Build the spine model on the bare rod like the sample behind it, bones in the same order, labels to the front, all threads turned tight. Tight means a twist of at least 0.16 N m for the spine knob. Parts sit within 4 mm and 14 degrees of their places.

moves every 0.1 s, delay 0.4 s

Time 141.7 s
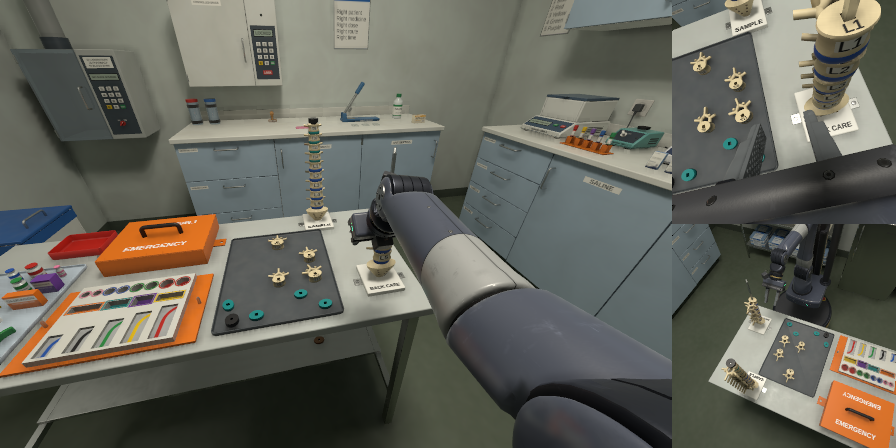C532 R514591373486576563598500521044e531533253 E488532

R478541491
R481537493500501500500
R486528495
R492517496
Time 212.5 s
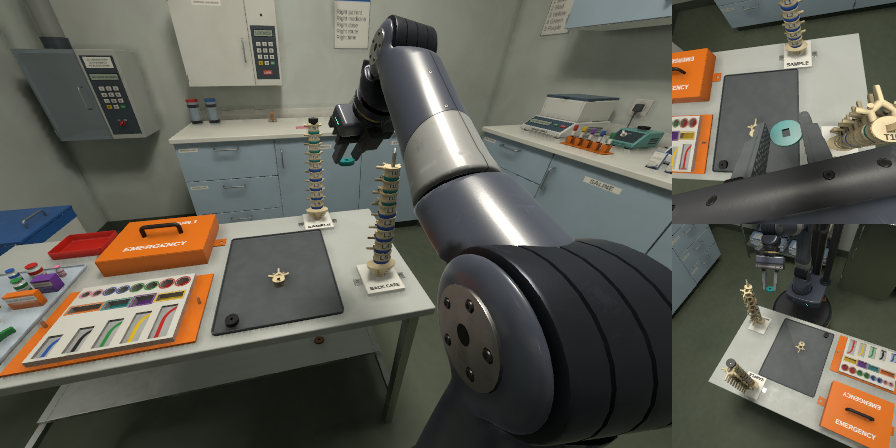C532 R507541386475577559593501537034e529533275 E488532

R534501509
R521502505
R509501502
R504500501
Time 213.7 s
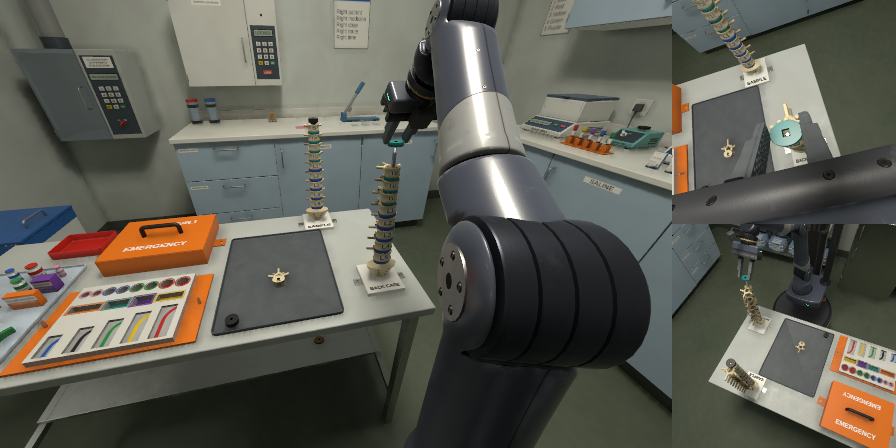C532 R530536392486577563598500522034e532534283 E488532

R501505500
hold
hold
R500500499
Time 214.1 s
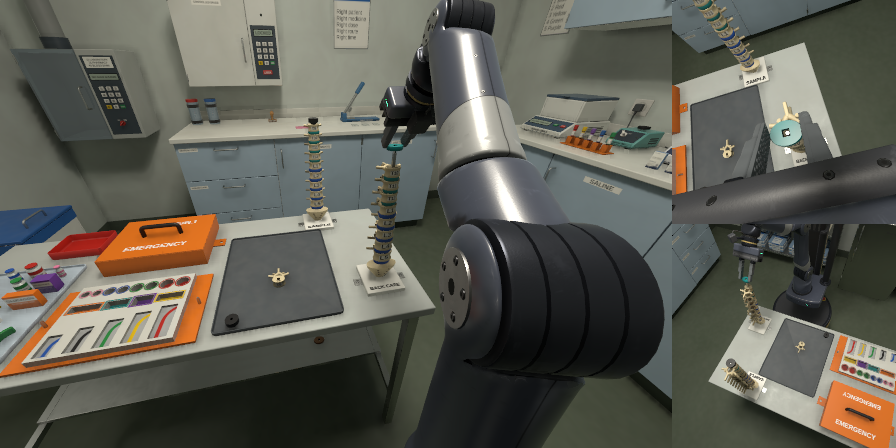C532 R530539392486577563598500521034e532534281 E488532

hold
hold
R500503500
R500508500
R500515500
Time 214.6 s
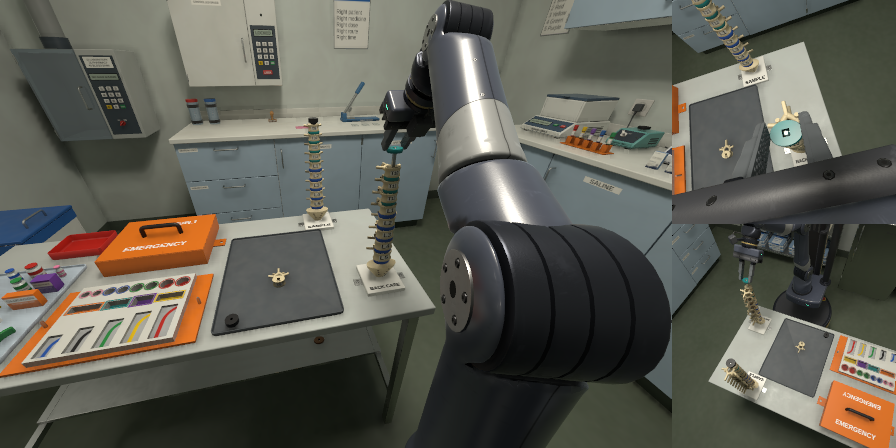C532 R530540392486577563598500521034e531534281 E488532

R500519499
R500515499
R500508500500500500510
R500504500500500500509
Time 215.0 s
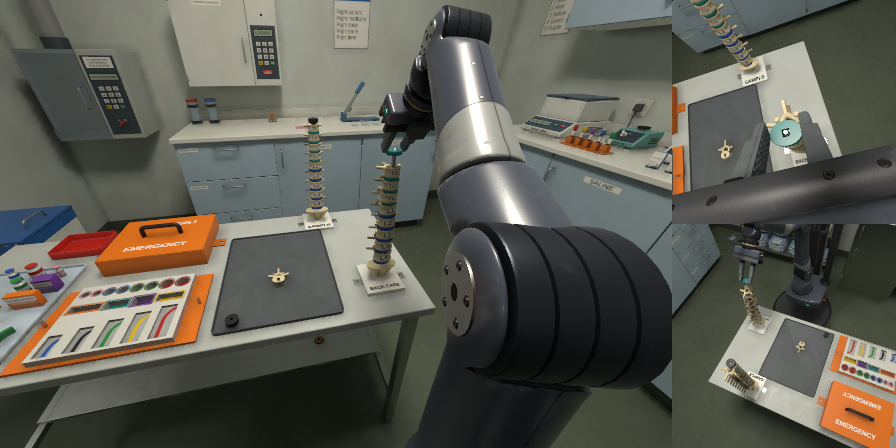C532 R530541392486577563598500521034e531534279 E488532

hold
hold
hold
hold
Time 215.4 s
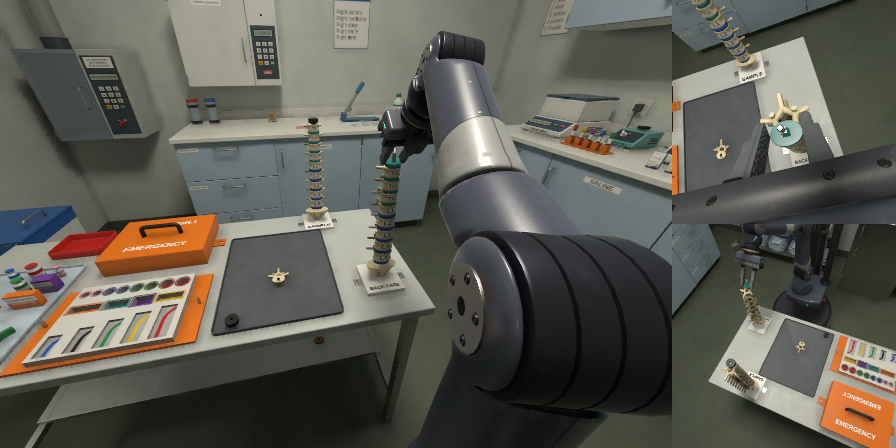C532 R530547392486577563598500521040e531533276 E488532

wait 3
R502499493
R503499485500500500503
R502500476
R499504471
R488513476
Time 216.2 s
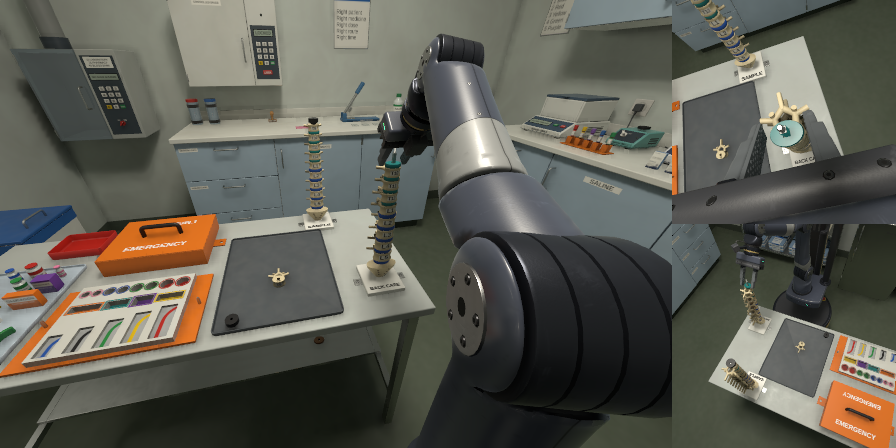C532 R530548392486577563598500521043e531533276 E488532

R476524485
R467532490
R464535492500501500500
R462537493
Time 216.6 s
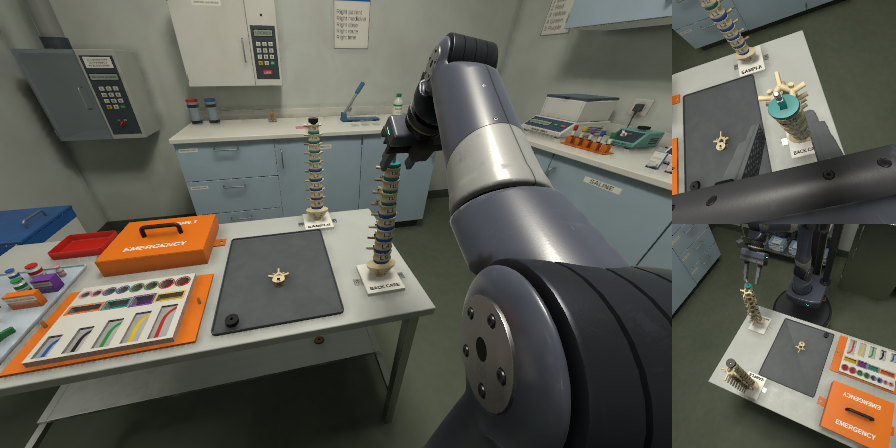C532 R530549381487576563598500521046e530533264 E488532

R462538495
R463538497
R464538500500501500500
R463539502
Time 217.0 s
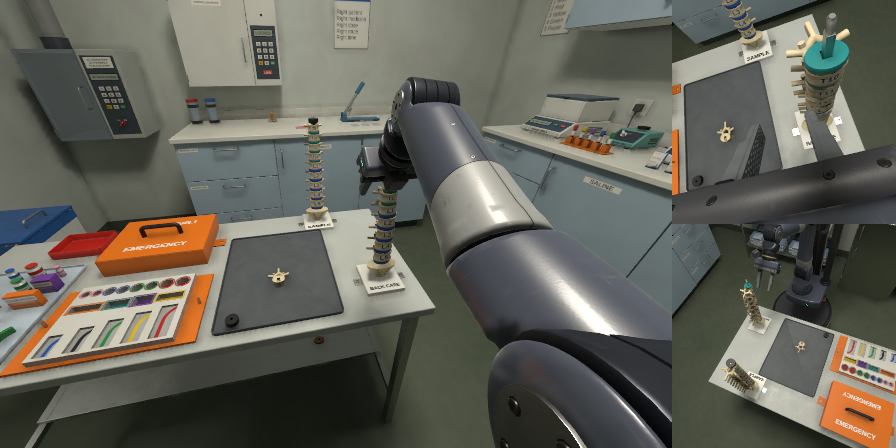C532 R515563377487576563598500520046e531533257 E488532

R463538504
R463539505
R464538506500501501500
R465538507
